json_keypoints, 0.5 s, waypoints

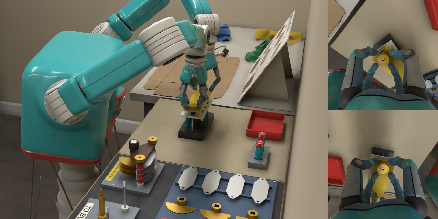R 388 -41 919, 0 -1 -100, -71 71 0, 37, tips 0 -25 123, 25 0 123, 0 25 123, -25 0 123. L 418 91 919, 0 0 -100, 99 -11 0, 37, tips 0 25 123, 26 0 123, 0 -25 123, -25 0 123. Base. Camera 401 -1384 1536, -7 90 -43, 100 8 1
{"right": {"points": [388.7, -40.0, 1039.3, 408.4, -61.1, 919.4, 368.3, -21.1, 919.1], "thumb": [0.0, -25.2, 122.7], "index": [24.6, 0.0, 122.8], "middle": [0.0, 24.8, 122.7], "ring": [-24.8, 0.0, 122.9]}, "left": {"points": [418.3, 91.1, 1038.8, 446.4, 88.4, 918.7, 389.5, 94.6, 918.9], "thumb": [0.0, 25.3, 122.9], "index": [25.7, 0.0, 122.7], "middle": [0.0, -25.3, 122.8], "ring": [-25.3, 0.0, 123.3]}, "base": [0.0, 0.0, 0.000]}

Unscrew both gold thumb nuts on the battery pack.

{"right": {"points": [389.2, -41.2, 1037.2, 389.7, -63.3, 917.2, 388.2, -19.5, 917.2], "thumb": [0.0, -18.1, 122.7], "index": [17.9, 0.0, 122.8], "middle": [0.0, 18.1, 122.7], "ring": [-18.1, 0.0, 122.9]}, "left": {"points": [418.8, 91.9, 1036.9, 432.6, 75.5, 916.9, 404.5, 108.1, 917.0], "thumb": [0.0, 17.0, 123.0], "index": [18.8, 0.0, 122.8], "middle": [0.0, -18.6, 122.9], "ring": [-16.3, 0.0, 122.9]}, "base": [-0.4, 0.0, 0.000]}
